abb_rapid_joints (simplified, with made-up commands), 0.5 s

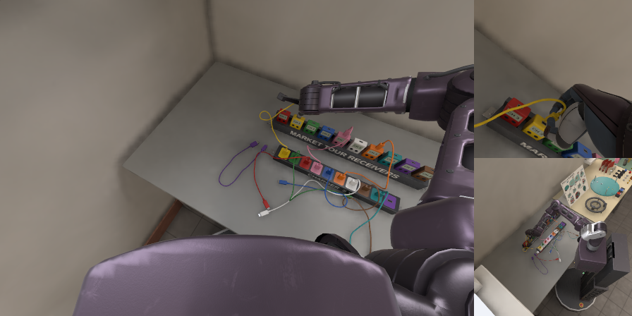R joints 90 44 -122 101 37 -65 115, 552 -224 913, 9 2 -100, 84 -53 7, 0, tips 14 29 91, 16 45 93, 6 38 53, -8 36 47, -19 35 43. Torso joints 726. Base. Head 0 63. Camera 114 -3 1426, 45 0 -89, 0 -100 0
MoveAbsJ [90.4,44.2,-122.3,101.4,36.9,-64.7,115.3], v10, fine, tool0;
g_MoveTo 0.0;
Set_thumb [13.9,29.4,91.2];
Set_index [15.6,45.3,92.9];
Set_middle [5.6,38.2,52.6];
Set_ring [-8.4,35.9,47.4];
Set_little [-18.5,34.7,42.7];
Set_torso [725.6];
Set_base [0.0,0.0,0.0];
Set_head [0.0,63.0];

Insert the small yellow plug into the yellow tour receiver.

MoveAbsJ [88.5,43.6,-122.6,100.0,35.0,-63.4,116.5], v20, fine, tool0;
Set_thumb [17.4,50.3,77.1];
Set_index [20.5,25.3,76.8];
Set_ring [-8.5,35.5,48.0];
Set_little [-18.3,34.7,42.6];
Set_torso [732.3];
Set_base [0.3,0.1,0.0];
Set_head [0.1,62.9];
